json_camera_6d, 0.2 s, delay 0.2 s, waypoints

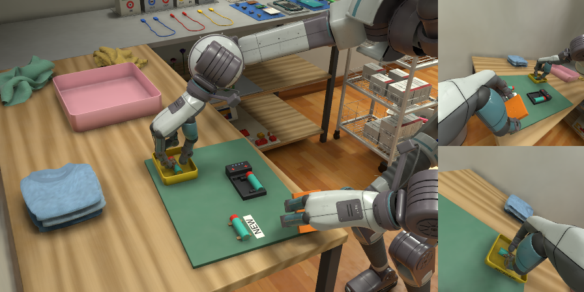R -106 33 1095, -2 81 59, -93 20 -30, 7, tips 21 39 153, 24 77 155, 9 56 79. L 178 124 891, -16 19 97, 98 -12 18, 51, tips 22 -20 153, 30 -91 155, 7 -92 155. Base. Camera 667, -1 -84 -55
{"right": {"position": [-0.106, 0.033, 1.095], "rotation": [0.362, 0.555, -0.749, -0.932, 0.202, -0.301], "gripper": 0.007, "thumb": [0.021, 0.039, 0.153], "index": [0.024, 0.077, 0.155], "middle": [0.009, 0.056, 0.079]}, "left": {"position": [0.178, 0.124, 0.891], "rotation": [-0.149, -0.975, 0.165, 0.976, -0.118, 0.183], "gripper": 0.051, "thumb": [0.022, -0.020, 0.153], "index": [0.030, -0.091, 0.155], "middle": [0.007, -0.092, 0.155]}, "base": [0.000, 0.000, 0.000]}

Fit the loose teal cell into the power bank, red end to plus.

{"right": {"position": [-0.100, 0.013, 1.072], "rotation": [0.362, 0.550, -0.753, -0.932, 0.205, -0.298], "gripper": 0.011, "thumb": [0.021, 0.037, 0.153], "index": [0.023, 0.080, 0.155], "middle": [0.009, 0.057, 0.084]}, "left": {"position": [0.178, 0.124, 0.891], "rotation": [-0.149, -0.975, 0.165, 0.976, -0.118, 0.184], "gripper": 0.037, "thumb": [0.027, -0.072, 0.135], "index": [0.030, -0.059, 0.145], "middle": [0.006, -0.074, 0.149]}, "base": [0.000, 0.000, 0.001]}
